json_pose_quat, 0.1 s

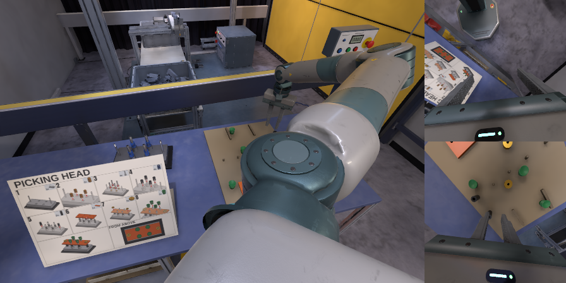R 172 -854 115, 0 -1 -100, 100 -8 0, 34. L 498 154 367, 0 0 -100, 0 100 0, 128. Base. Head -62 45. Camera 91 -75 721, 33 -63 -70, -89 -46 0
{"right": {"position": [0.172, -0.854, 0.115], "rotation": [0.001, 0.734, 0.680, -0.003], "gripper": 0.034}, "left": {"position": [0.498, 0.154, 0.367], "rotation": [0.001, 0.000, -1.000, 0.000], "gripper": 0.128}, "base": [0.000, 0.000, 0.000], "head": [-1.089, 0.778]}

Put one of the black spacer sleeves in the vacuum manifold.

{"right": {"position": [0.151, -0.874, 0.092], "rotation": [0.001, 0.748, 0.664, -0.001]}}
